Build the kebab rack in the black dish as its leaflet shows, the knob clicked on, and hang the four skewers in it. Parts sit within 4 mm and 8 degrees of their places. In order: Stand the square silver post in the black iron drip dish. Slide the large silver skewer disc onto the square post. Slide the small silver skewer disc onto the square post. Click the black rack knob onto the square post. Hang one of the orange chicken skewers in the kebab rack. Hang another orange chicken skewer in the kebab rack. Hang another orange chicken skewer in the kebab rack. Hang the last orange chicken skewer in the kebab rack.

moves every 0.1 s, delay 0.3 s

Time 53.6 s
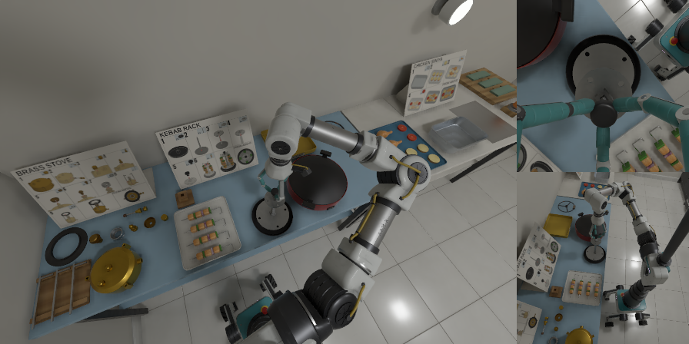C556 R508662341500600500424500435022t500484698i515510699m484510699e592616328

R502506497
R501505498
R499504499
R499504499
R499504499i474485489m525484490
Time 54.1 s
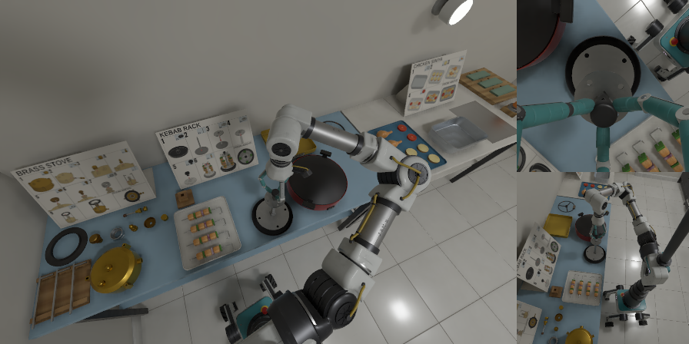C556 R509664341500600500424500435022t500484698i515510699m484510699e593617328

R500503498
R500502498
hold
hold
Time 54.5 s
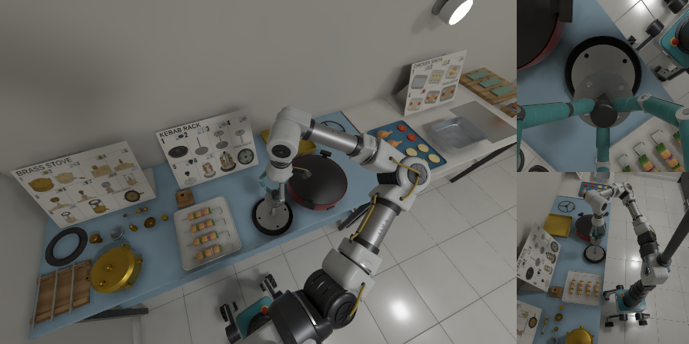C556 R509666341500600500424500435022t500484698i515510699m484510699e593618328

hold
R499502498m527485489
R499505498e503501498
R500507498
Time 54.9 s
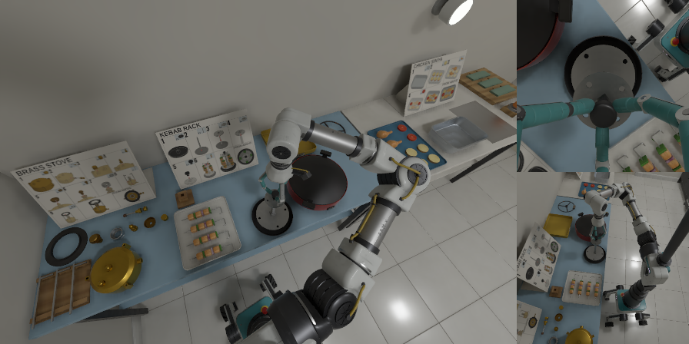C556 R509667341500600500424500435022t500484698i515510699m483509699e593618328

R500507498
R500509499499500499500
R500510500
R500512500
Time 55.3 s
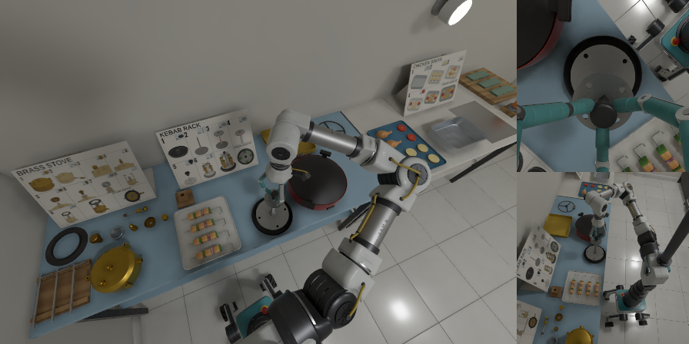C556 R509668342500600500424500435023t500484698i515510698m483509699e593618329

R500513499
hold
R501512500
R501508500
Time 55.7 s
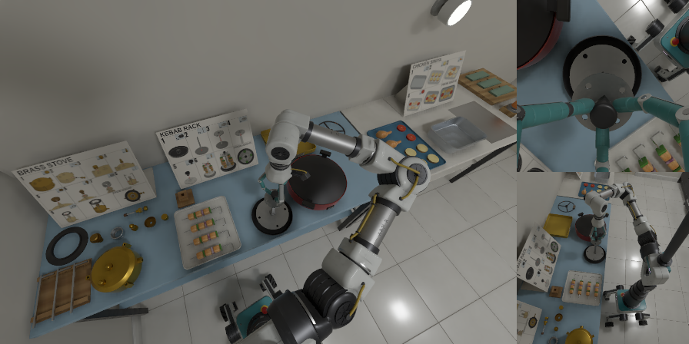C556 R509669342500600500424500435023t500483698i515510698m483509699e593619330

R501504500
R500501500
R500498499
R500496498
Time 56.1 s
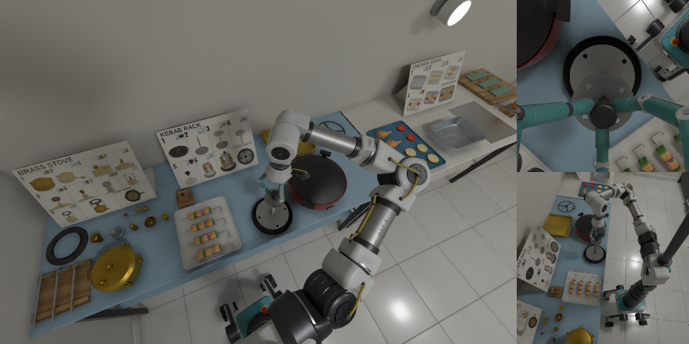C556 R509668342500600500424500435023t500483698i515509698m483509699e593619330

R500495498
R500494498
R500493498
hold
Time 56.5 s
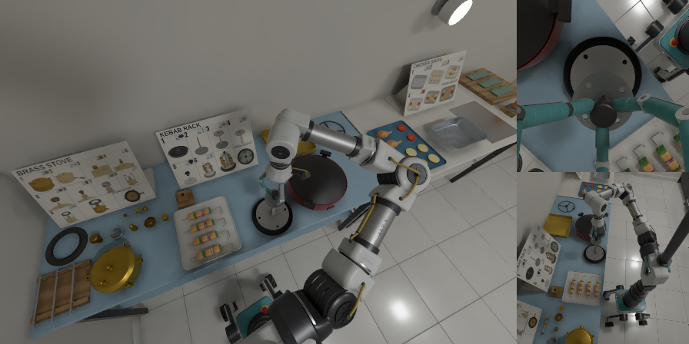C556 R509668341501600499424500435022t500483698i515509699m483509699e593618329

hold
hold
hold
R499499498
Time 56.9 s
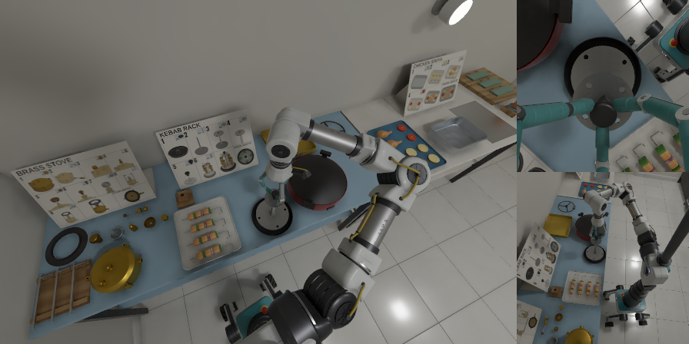C556 R509667341501600499424500435022t500483698i515510699m483509699e593618328

R499501498
R499503498
R500503498
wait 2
Rt500514495i481488492m521488492
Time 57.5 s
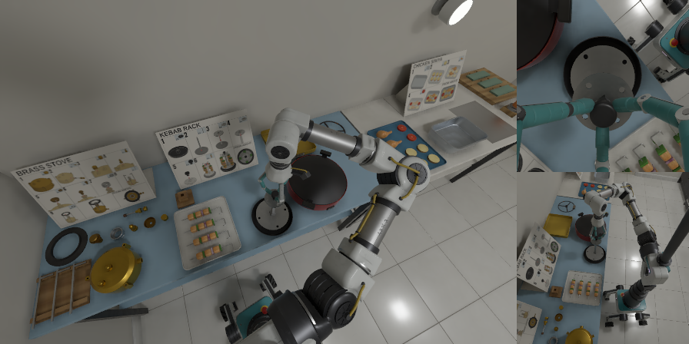C556 R509668341501600499424500435022t500483698i515510699m483509699e593618328

Rt500505499i493496498m507496498
Rt500499500i501500500m499500500
Rt500499500i501501500m499501500
Rt500498500i501501500m499501500
Rt500498500i502501500m499501500
Rt500494500i505503500m495503500
Rt500490500i508504500m492505500
Ri507503500
Ri505502500m497502500
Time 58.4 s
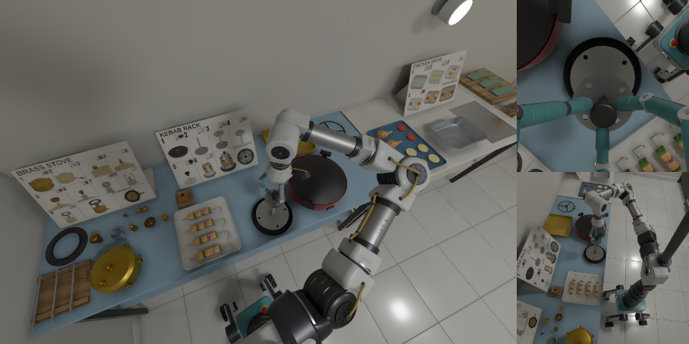C556 R509668341501600499424500435029t500480699i518511699m481511699e593618329

hold
hold
R499490498t500499500
R497482498
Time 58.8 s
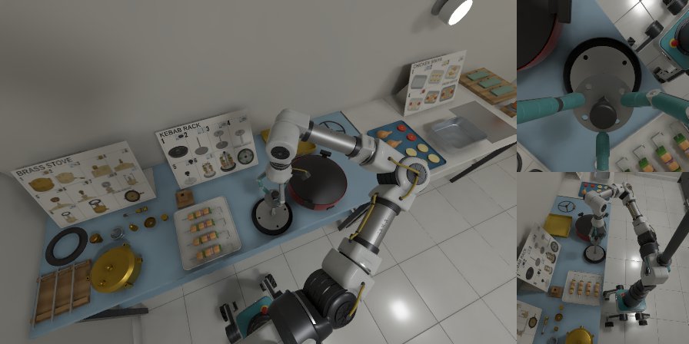C556 R509668341501600499424500435047t500470699i526515699m474515699e593618329

R488474498501497501500
R475473498502494502500
R459479497503489502500e472478508
R448491494503484503500e466478510
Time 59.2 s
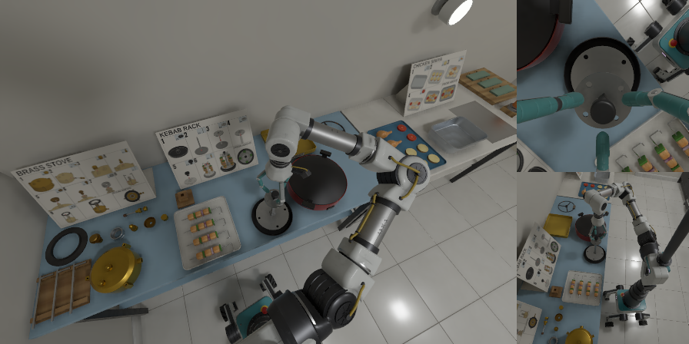C556 R509664341501600499424500435048t500470699i526515699m474515699e592617329

R444507489503482504500
R446521485503481505500
R451533482503482505500
R456539481503482505500
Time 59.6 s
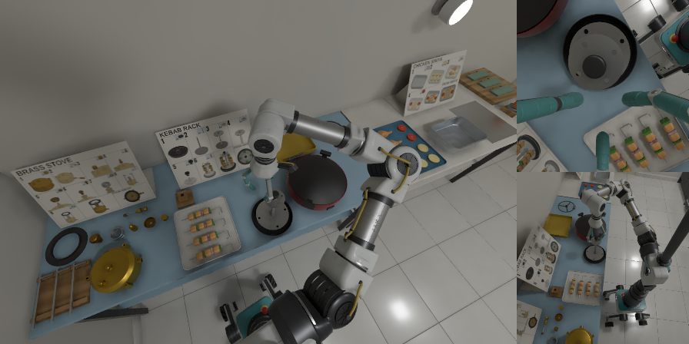C556 R492659340498600502436500423048t500469699i526515699m474515699e579608333

R459543479502483505500
R461544478502483505500e477509513
R463541479502484505500
R466535481501485505500
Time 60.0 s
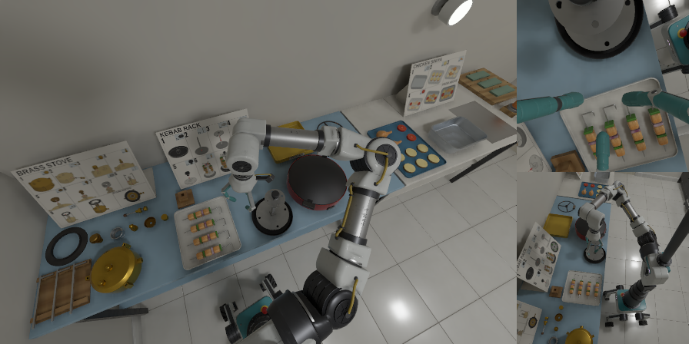C556 R475672335492600505455500411048t500469699i526515699m474515699e569609338

R472527484501488504500
R479519489500491503500
R487510493
hold
